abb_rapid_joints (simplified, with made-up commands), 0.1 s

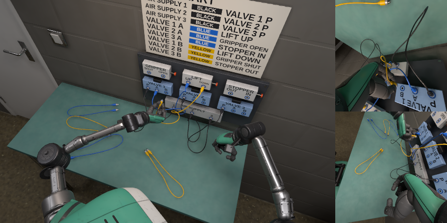R joints 116 50 -82 86 110 -93 -19, 524 -208 221, -23 -21 -95, 46 84 -30, 12, tips 17 28 107, 17 66 108, 7 44 74, -10 41 66, -21 39 59. L joints 93 50 -72 105 54 -51 -99, 685 134 227, 100 0 0, 0 59 81, 4, tips 15 -39 124, 24 -58 126, 6 -56 125, -10 -43 56, -22 -42 51. Torso joints 180. Base. Camera 50 -138 1104, 56 20 -80, 34 -94 -1
T_ROB_R: MoveAbsJ [115.9,50.2,-82.2,86.0,110.0,-92.7,-18.6], v10, fine, tool0;
T_ROB_R: g_MoveTo 12.4;
T_ROB_R: Set_thumb [16.9,27.5,106.7];
T_ROB_R: Set_index [17.4,66.2,107.6];
T_ROB_R: Set_middle [6.6,43.6,74.5];
T_ROB_R: Set_ring [-9.9,40.7,66.0];
T_ROB_R: Set_little [-21.2,38.6,59.3];
T_ROB_L: MoveAbsJ [93.4,50.0,-71.6,105.2,53.6,-50.9,-98.8], v10, fine, tool0;
T_ROB_L: g_MoveTo 3.6;
T_ROB_L: Set_thumb [14.7,-38.5,123.8];
T_ROB_L: Set_index [24.0,-57.7,125.7];
T_ROB_L: Set_middle [5.9,-56.5,125.2];
T_ROB_L: Set_ring [-9.7,-43.0,55.6];
T_ROB_L: Set_little [-22.0,-41.6,51.0];
Set_torso [179.9];
Set_base [0.0,0.0,0.0];

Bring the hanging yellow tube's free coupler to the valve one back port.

T_ROB_R: MoveAbsJ [116.0,50.2,-82.2,85.9,110.0,-92.7,-18.5], v10, fine, tool0;
T_ROB_R: g_MoveTo 12.1;
T_ROB_R: Set_thumb [16.9,27.6,106.7];
T_ROB_R: Set_index [17.5,66.2,107.3];
T_ROB_R: Set_middle [6.6,43.7,73.7];
T_ROB_R: Set_ring [-9.9,40.6,66.1];
T_ROB_R: Set_little [-20.6,38.8,58.9];
T_ROB_L: MoveAbsJ [93.5,48.4,-71.7,102.3,54.1,-50.1,-100.4], v150, fine, tool0;
T_ROB_L: g_MoveTo 0.0;
T_ROB_L: Set_thumb [16.4,-49.3,120.0];
T_ROB_L: Set_index [22.8,-50.7,123.3];
T_ROB_L: Set_middle [5.8,-50.9,122.9];
T_ROB_L: Set_ring [-9.8,-43.3,55.5];
T_ROB_L: Set_little [-21.5,-41.0,51.9];
